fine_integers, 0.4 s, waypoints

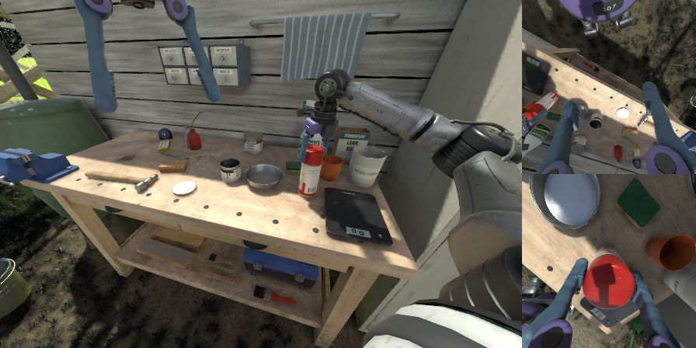R 486 -444 158, 13 -2 -99, -15 -99 0, 65. L 373 -54 382, 0 0 -100, 0 100 0, 100. Camera 118 -43 416, 73 -41 -54, -49 -87 0
48623,-44429,15844,31125,-2422,2134,6547,37257,-5426,38210,11,-31413,5,10000

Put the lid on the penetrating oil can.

48579,-44415,15224,31134,-2437,2148,5327,37266,-5434,38177,14,-31413,0,10000
